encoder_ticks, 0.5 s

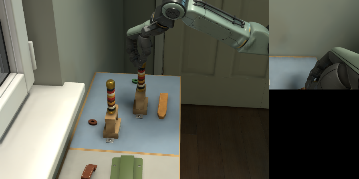R joints -26 -2 119 -27 -90 43, 514 124 187, 0 0 -100, 92 -40 0, 1, tips 29 48 145, 29 62 148, 4 74 150, -13 51 68. Torso joints 772. Camera 33 1152 813, 37 -76 -54, -90 -43 0
1750,2027,3396,1738,1020,2541,1,29,48,145,29,62,148,4,74,150,-13,51,68,772

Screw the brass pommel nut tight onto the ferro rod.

1784,2002,3420,1792,1060,2438,27,19,31,149,31,79,150,8,80,150,-13,49,78,772
